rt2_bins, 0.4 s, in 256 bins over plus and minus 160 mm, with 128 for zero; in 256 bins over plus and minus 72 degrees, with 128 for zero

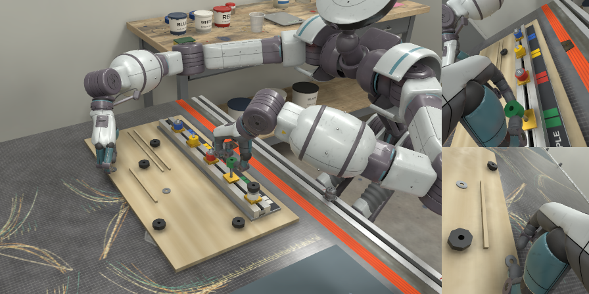R 954 -131 23, 2 4 -100, 50 86 5, 18, tips 24 32 133, 26 85 135, 9 54 93. L 699 127 91, 1 -4 -100, -24 97 -4, 12, tips 25 -35 133, 27 -78 136, 9 -56 78. Base. Camera 1296 1041 806, -45 -73 -52, -85 52 1

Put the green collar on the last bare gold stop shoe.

0 128 128 128 128 128 128 216 128 128 128 128 128 128 128 128 128 128 128 121 128 128 128 255 128 128 128 128 128 128 128 128 128 128 128 128
